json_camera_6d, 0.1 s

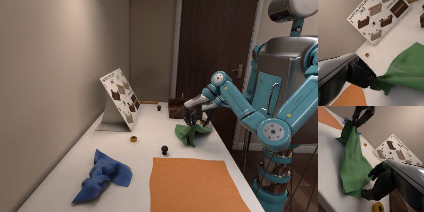R 225 97 1104, -29 93 25, -95 -23 -23, 43, tips 16 18 124, 21 76 126, 4 76 126. L 142 74 890, -4 95 30, 99 7 -8, 0, tips 14 -37 125, 19 -51 126, 3 -48 125. Base. Camera 436, 4 -95 -30
{"right": {"position": [0.225, 0.097, 1.104], "rotation": [0.154, 0.300, -0.941, -0.946, -0.231, -0.228], "gripper": 0.043, "thumb": [0.016, 0.018, 0.124], "index": [0.021, 0.076, 0.126], "middle": [0.004, 0.076, 0.126]}, "left": {"position": [0.142, 0.074, 0.890], "rotation": [0.094, -0.295, 0.951, 0.995, 0.070, -0.077], "gripper": 0.000, "thumb": [0.014, -0.037, 0.125], "index": [0.019, -0.051, 0.126], "middle": [0.003, -0.048, 0.125]}, "base": [0.000, 0.000, 0.000]}

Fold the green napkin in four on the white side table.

{"right": {"position": [0.253, 0.103, 1.106], "rotation": [0.155, 0.303, -0.940, -0.947, -0.224, -0.229], "gripper": 0.052, "thumb": [0.016, 0.008, 0.125], "index": [0.021, 0.076, 0.126], "middle": [0.004, 0.076, 0.126]}, "left": {"position": [0.147, 0.076, 0.890], "rotation": [0.094, -0.294, 0.951, 0.995, 0.068, -0.077], "gripper": 0.000, "thumb": [0.017, -0.057, 0.118], "index": [0.019, -0.037, 0.120], "middle": [0.004, -0.044, 0.123]}, "base": [0.000, 0.000, 0.000]}
